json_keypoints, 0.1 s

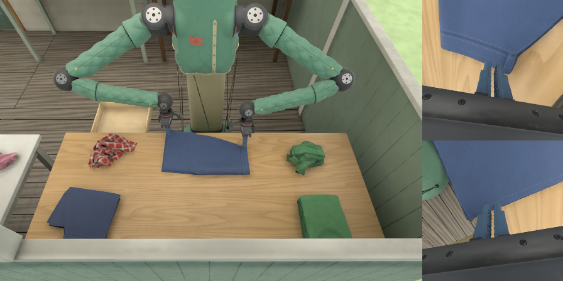R 412 -214 876, 24 0 -97, 97 -9 24, 6. L 500 219 881, 42 0 -91, -91 0 -42, 7. Base. Camera 1342 19 2116, -57 1 -82, 1 100 1
{"right": {"points": [382.6, -213.3, 992.3, 399.1, -212.3, 872.7, 424.6, -214.7, 879.1]}, "left": {"points": [449.2, 219.6, 990.3, 487.6, 219.3, 875.8, 511.9, 219.3, 887.1]}, "base": [0.0, 0.0, 0.000]}

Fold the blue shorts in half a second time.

{"right": {"points": [392.0, -184.9, 999.5, 402.9, -183.0, 879.0, 434.0, -189.0, 886.0]}, "left": {"points": [466.8, 220.8, 995.8, 498.8, 221.2, 879.0, 528.8, 218.0, 891.8]}}
